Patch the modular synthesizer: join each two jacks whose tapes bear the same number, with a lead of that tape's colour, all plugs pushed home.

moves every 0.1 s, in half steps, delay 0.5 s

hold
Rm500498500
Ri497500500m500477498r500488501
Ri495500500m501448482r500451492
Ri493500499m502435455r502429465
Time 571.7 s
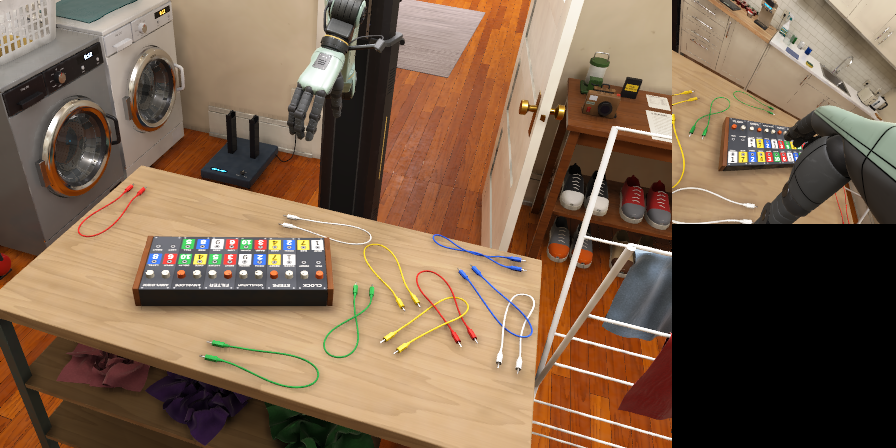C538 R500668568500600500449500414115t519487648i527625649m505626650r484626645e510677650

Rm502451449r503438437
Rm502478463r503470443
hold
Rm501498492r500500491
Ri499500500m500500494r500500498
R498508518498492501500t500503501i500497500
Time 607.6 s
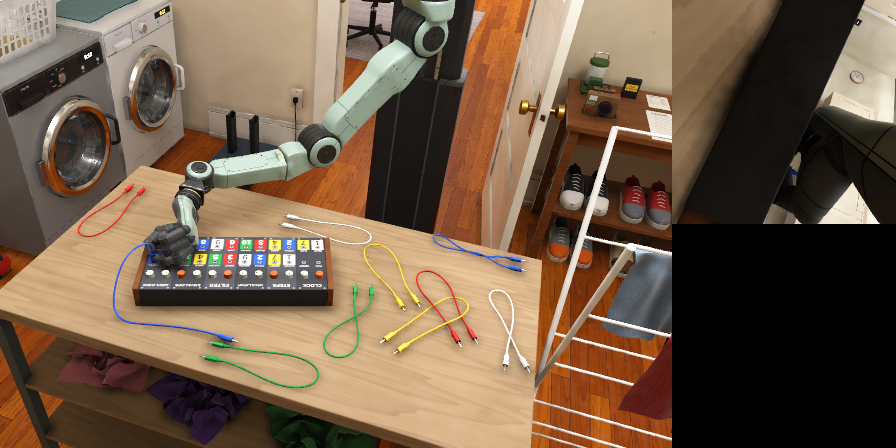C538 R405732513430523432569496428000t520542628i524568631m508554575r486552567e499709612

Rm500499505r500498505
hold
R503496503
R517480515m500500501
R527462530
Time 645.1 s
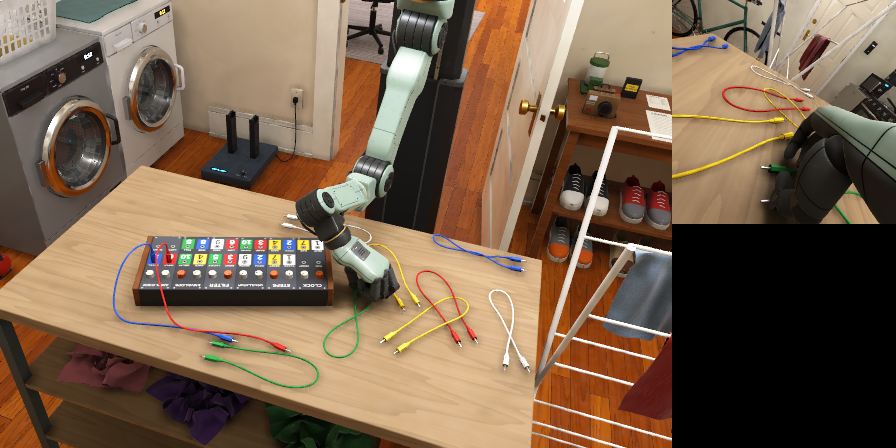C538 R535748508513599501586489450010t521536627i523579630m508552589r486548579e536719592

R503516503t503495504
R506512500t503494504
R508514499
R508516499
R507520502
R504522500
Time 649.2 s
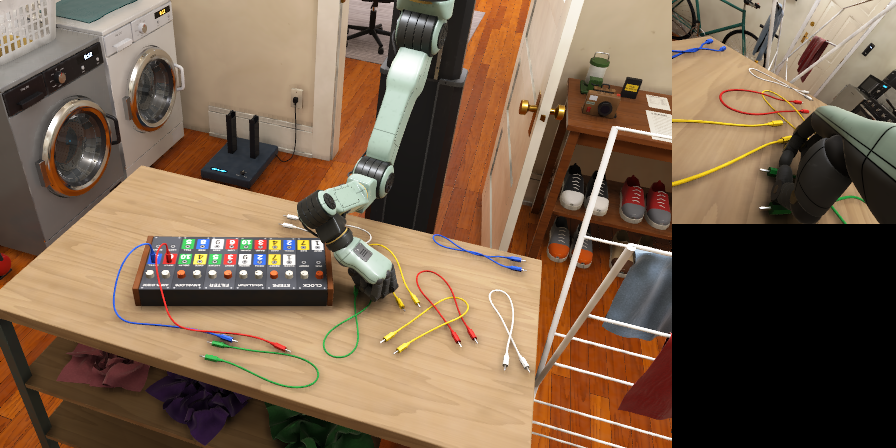C538 R537748508515599500586487450000t523544627i526562630m508553578r486550571e536720592

Rt500496502m500501500r500501500
R500500500t500496502i500503501m500500502r500499502
Rt501495502i500506501m500499505r500498505
Rt500491503i498512501m500498508r500497508
Rt501489504i498516501m500498509r500497508
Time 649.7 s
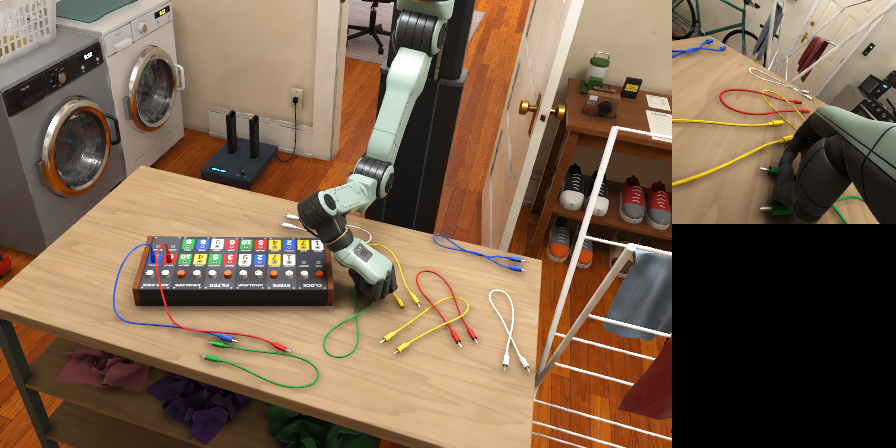C538 R537749508515599501586487450000t522547626i526560628m508553577r486551568e536720592

Rt500490503m499500509r500499508
Rt501492502
hold
Ri499500499
R501504502t501498500
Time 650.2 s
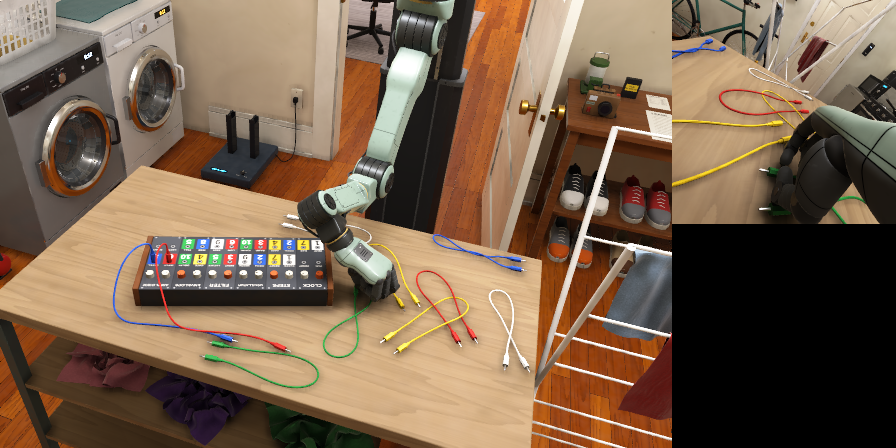C538 R537748507515599500586487450000t522543627i526565630m508553579r486550570e536720592

R498492501t501499500i500499499
R497480499i500499500
R494470491t500501500
R491470482t500502500
R486474475t499502500
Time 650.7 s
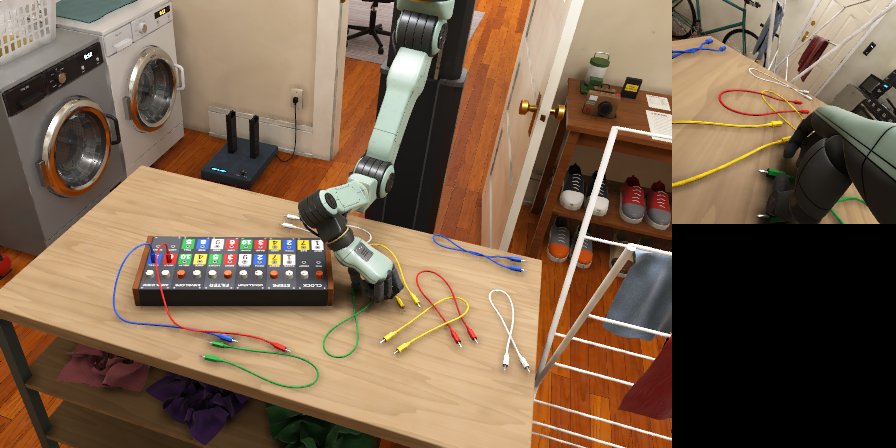C538 R537748507514599501586488450014t522533629i524580631m507552589r486549580e536720592

R485478472
R489488483
hold
hold
hold
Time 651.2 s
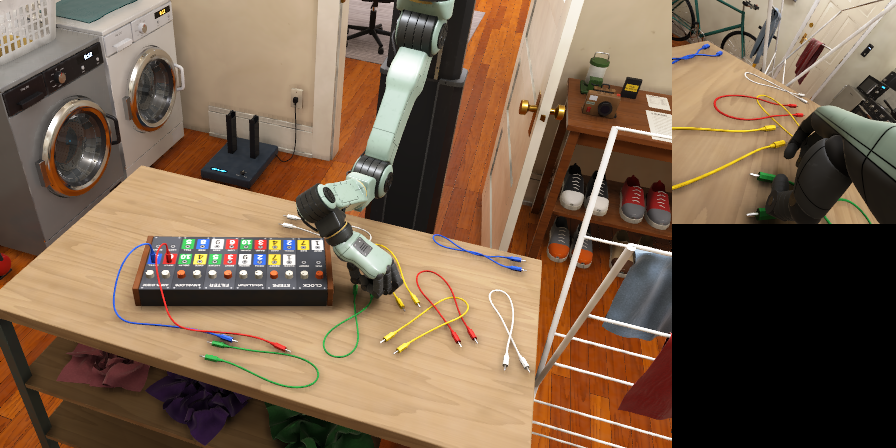C538 R536743506515599501586487450014t523532629i523579630m507552589r486549580e535717589

R504512509500506500500
R505526519500512500500
R505532524500514500500
R505528524502512499500
R507526519
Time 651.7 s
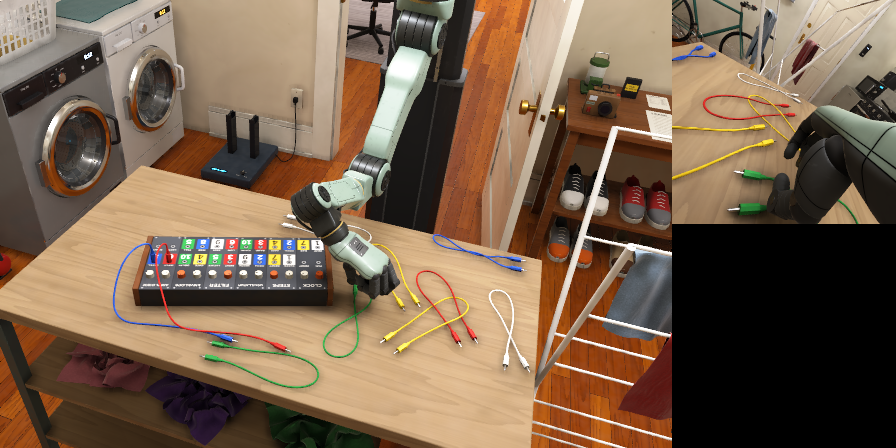C538 R533740502515599501586487450013t522534629i523579630m507552589r486549580e533714585

R507524512500502500500
R505522507
R503518503
R503520501
R501522502
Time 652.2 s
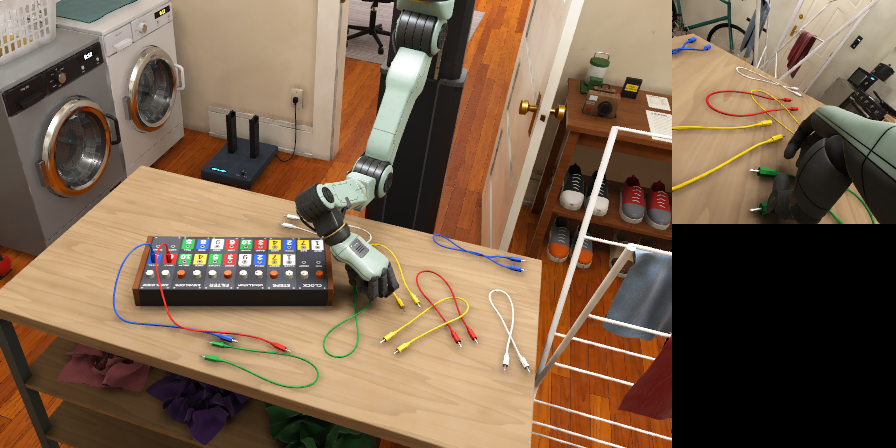C538 R535746506515599500580487442013t522534629i523579630m507552589r486549580e536720592

Rt501499501
Rt501498501
hold
Rt502496502
R500518500
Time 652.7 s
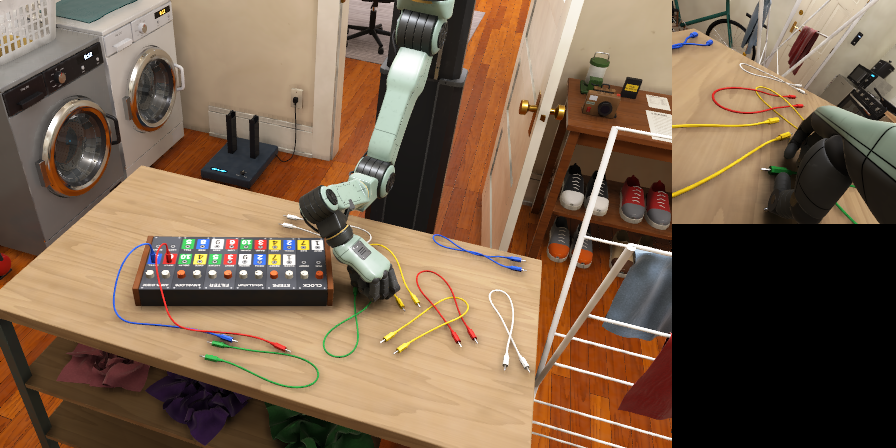C538 R536748508514599500580489441012t521535628i523579630m507552589r486549580e537722595

R504514499
R506510498t501495502
R507512497
R507514497
R507516497
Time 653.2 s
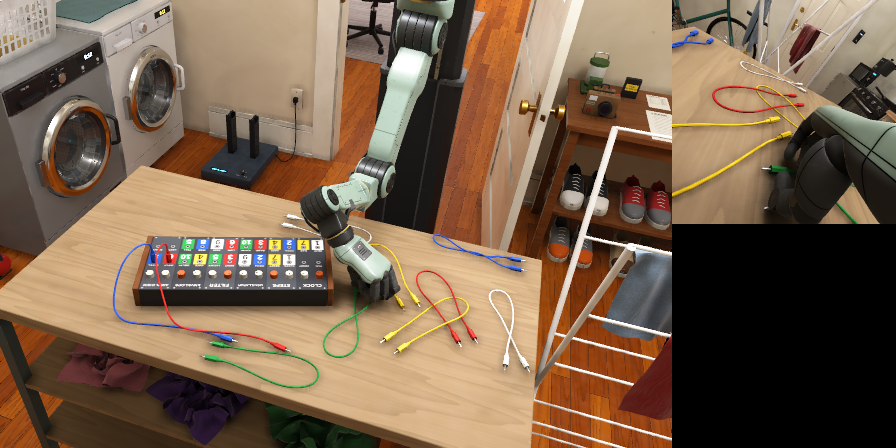C538 R536749508513599500580490441010t522536628i523579630m507552589r486549580e537722594

R506518498
R502520499t500500501
hold
Rt499501500
hold
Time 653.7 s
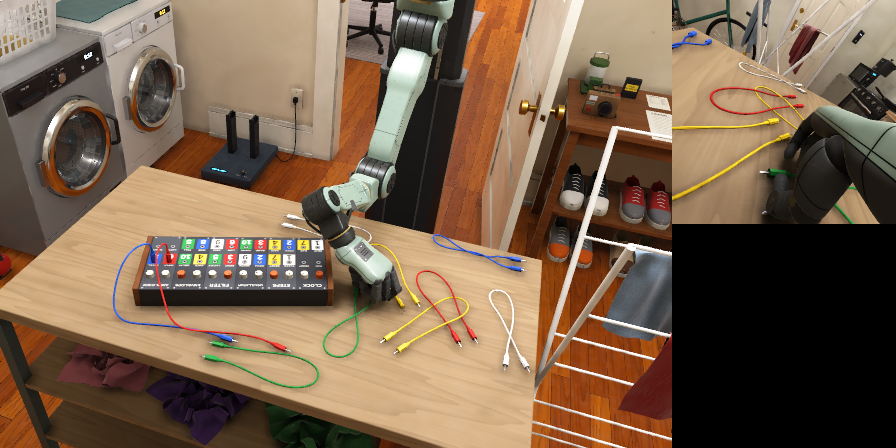C538 R537748507513599500580490441015t523532629i523579630m507552589r486549580e538722594

Rt499502499
hold
Rt499503500i500498500
R502514499t499505500i500495500
R502510499
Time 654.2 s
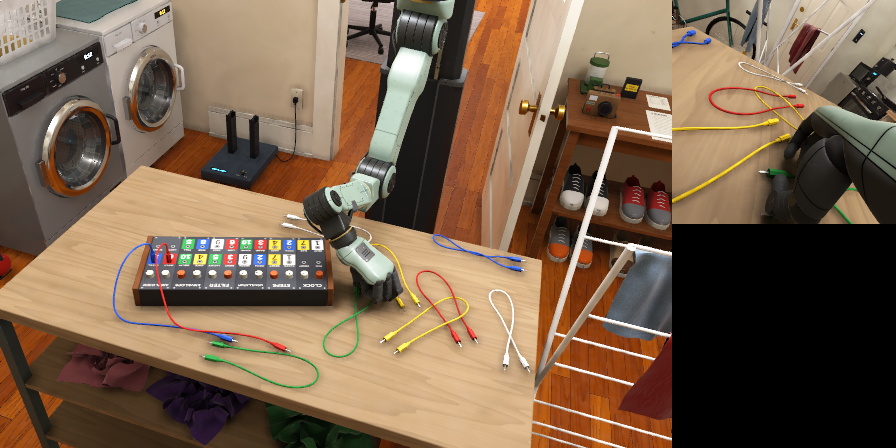C538 R537749507513599500580490441015t523532630i523579630m507552589r486549580e538721594

R499508498t499504500i501495500
R499506498t499502500i501495500
R500504500i501495500
Rt499501500i500495500
Rt499502500i500495500
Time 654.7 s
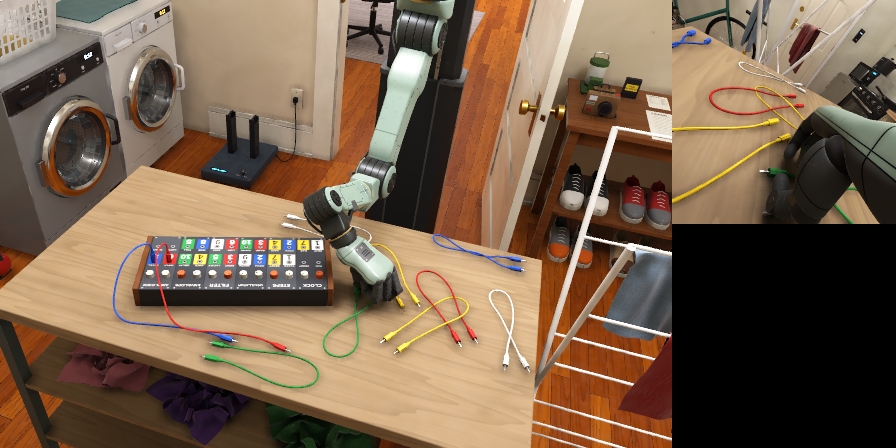C538 R537749507513599501580490441012t523534629i523577631m507552589r486549580e538722594

Rt499503500i500495500
Rt500504500i501495500
Rt500499500i500499499
Rt500505497i501494496m500500499r500500499
R500502500t501512494i502489493m501500496r500500496
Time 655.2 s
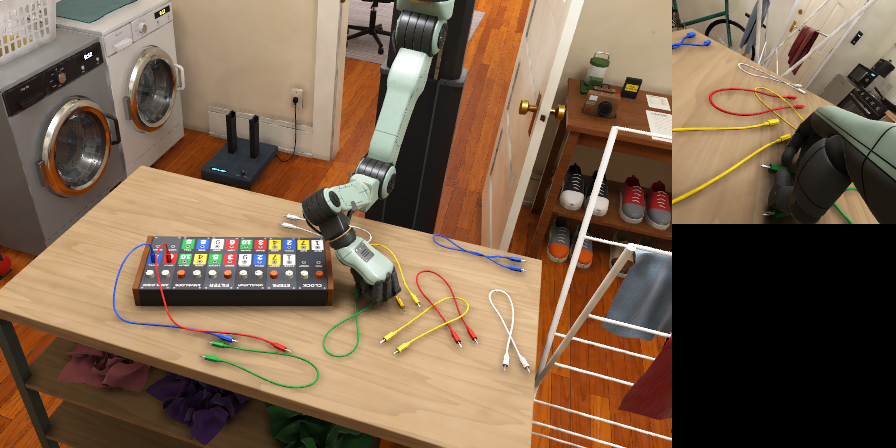C538 R537749507514599500580488441003t523539629i525570631m507552589r486549580e538722595

Rt502517491i503485491
R500504500m500500496r500500496
Rt502518491i503484491m500500496r500500497
R500504500m500500496r500500497
R500504500i502486492m500500496r500501497
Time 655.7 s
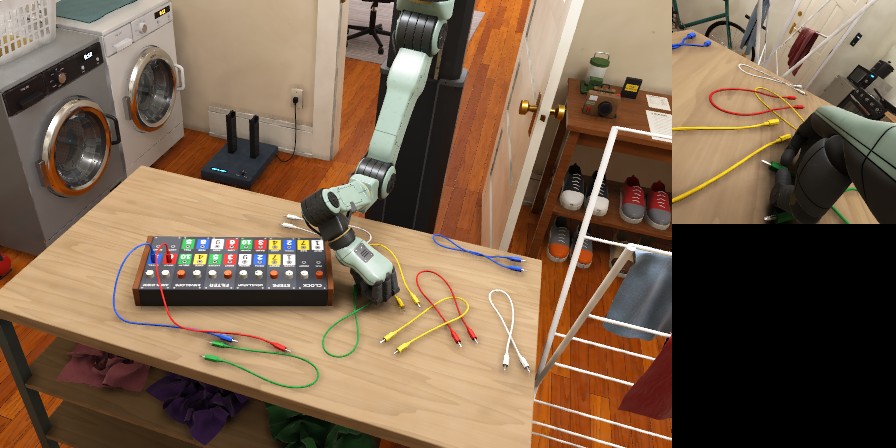C538 R537749507515599500580488441000t522540629i525566630m508552589r486549579e538722595

Rt502513494i502489495m500500496r500501497
Rt502513494i502489494m500500496r500501497
R500500500m500500497r500501497
Rt502515493i502488493m500501497r500501497
Rr500501498
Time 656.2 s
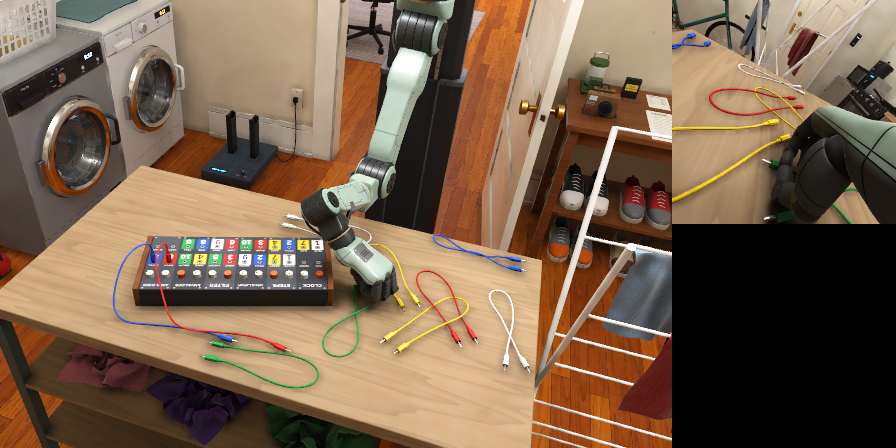C538 R537749507515599499580487441000t523546626i526560627m508553582r486549574e538722595

Rr500501498
Rm500501499r500501499
Rt503515492i502487492
hold
Rt503514493i502488493m500500501
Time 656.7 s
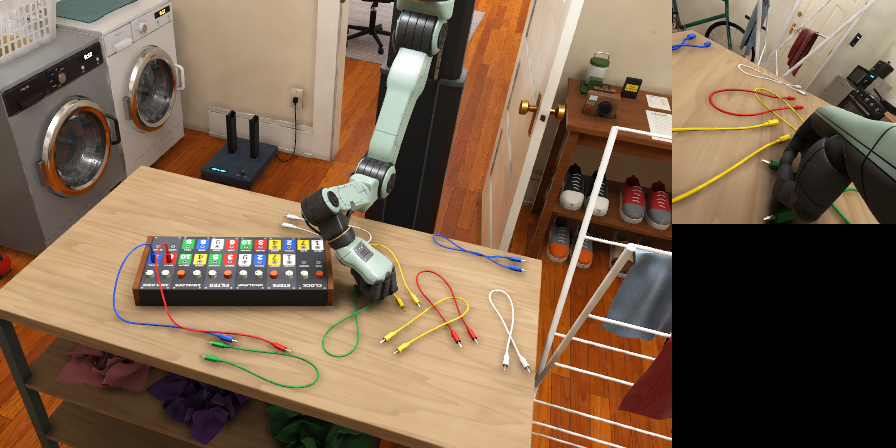C538 R537749507515599500580487441000t522547627i526560628m508553577r486550569e538722595

Rt502506496i501497497m500499504r500499504
Rt501494500i499510500m500497509r500499507
Rt500487501i497518502m500499508r500497511
Rt500487502i498517503m500500507
Ri498512502m500501507r500499506
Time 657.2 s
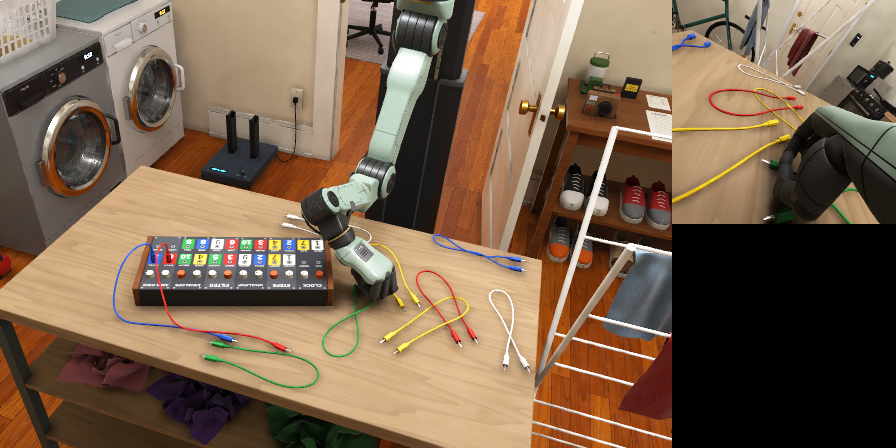C538 R537749507515599500580487441000t522548627i526560629m508554575r486552567e538722594

Ri499504500r500500502
hold
R500496500i500499500
R500484500
R499472496
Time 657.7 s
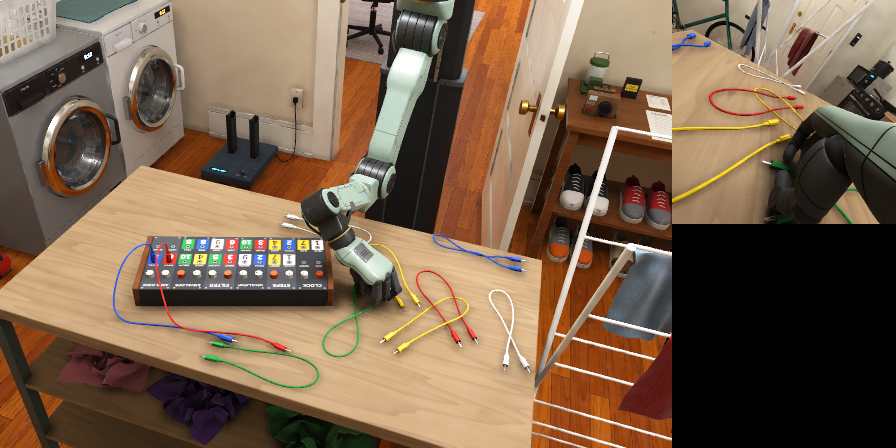C538 R537749507515599500580487441010t522536628i524577631m508553585r486548578e538722595

R492468490
R486470482
R482476475
R483480474
R490490487
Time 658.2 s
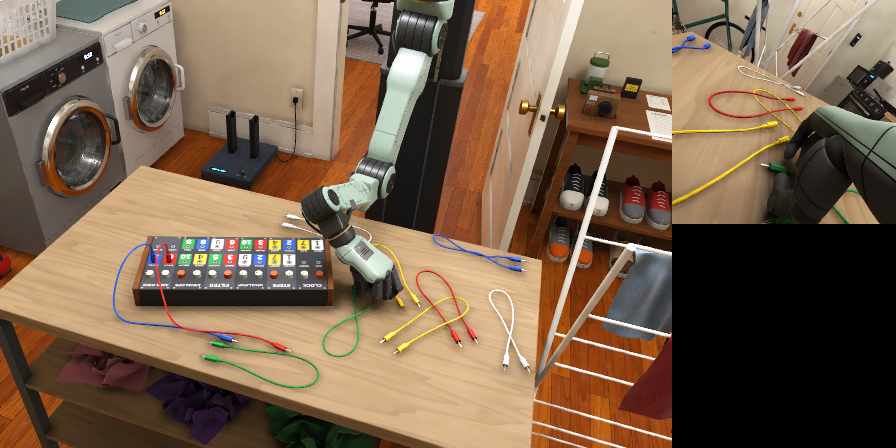C538 R537747507515599500580488441013t522534629i523579630m508553590r486549580e538722594

hold
hold
hold
R507512508500508500500
R514524514500516500500
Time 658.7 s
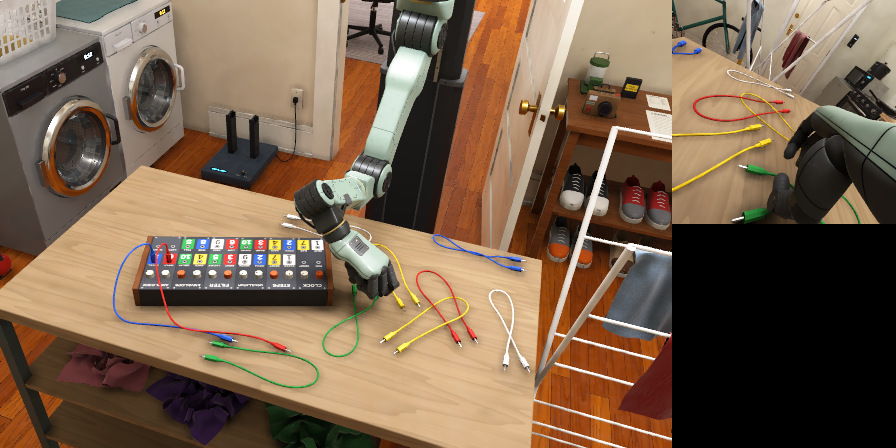C538 R534740502515599500580487441013t522534629i523578630m508553590r486549580e534717588

R516530519500518500500
R516528519500518500500
R514528514500512500500
R511526511
R507520506
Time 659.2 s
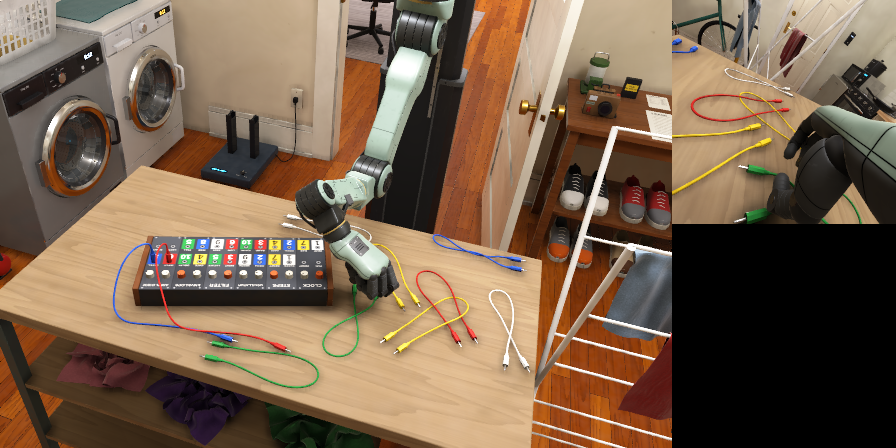C538 R535742503515599499578488438013t522534629i523578630m508553590r486549580e535717589

R503516503
R501510502
R500506500
hold
hold
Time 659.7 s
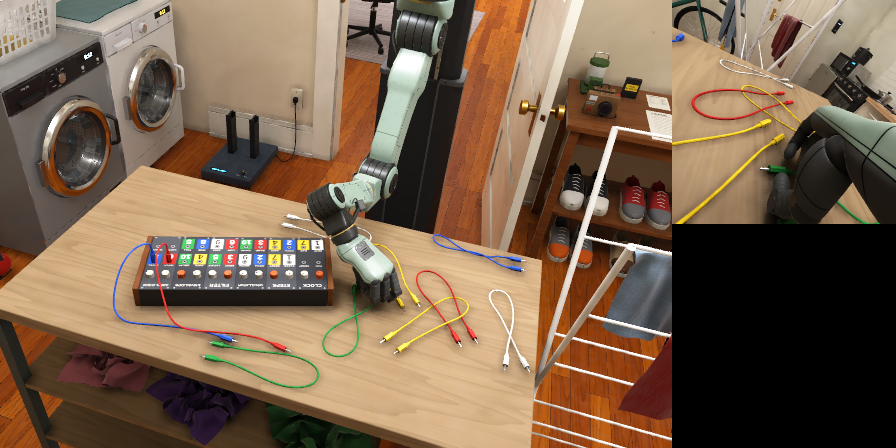C538 R538748506515599497570488430013t522534629i523578630m508553590r486549580e540724598

Rt500501500i500498500
Rt500504500i500495500
hold
Ri501495500
Rt500502501i501495500
Ri501495500
Rt500502501i500495500
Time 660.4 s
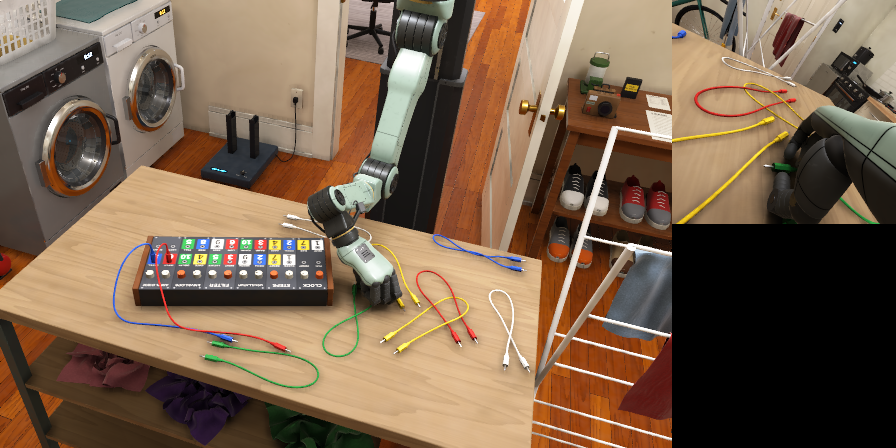C538 R538750507515599498571488430012t522535628i523578630m508553590r486549580e540725599

Ri500495500
Rt500498500i500499500
Rt500504498i501495497m500500498r500500499
Rt501511495i502490494m500499496r500500496
Rt502516493i503486491
